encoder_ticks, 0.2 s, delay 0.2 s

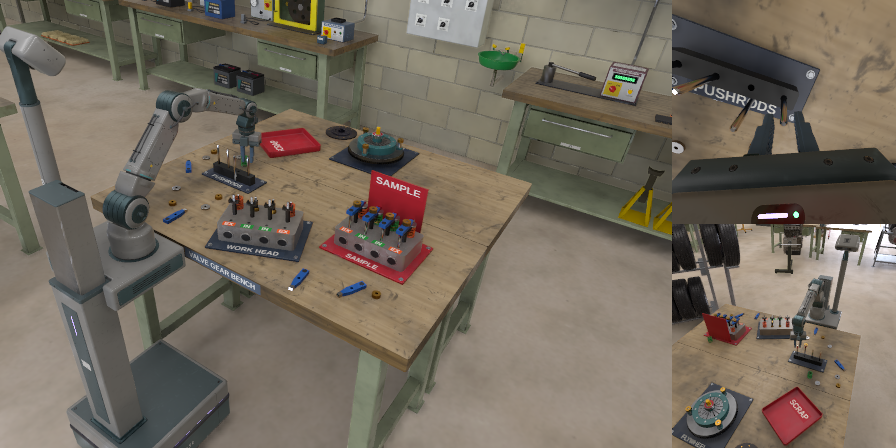R joints -6 39 -9 74 6 69 -27, 662 3 1092, -1 0 -100, 40 -92 0, 25. Torso joints 589. Base. Camera -781 -1297 2050, 72 42 -55, 54 -84 6
1981,2490,1943,2887,2116,2828,1738,25,589,0,0,2048

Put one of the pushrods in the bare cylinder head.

1980,2496,1943,2873,2117,2835,1740,25,589,0,0,2048
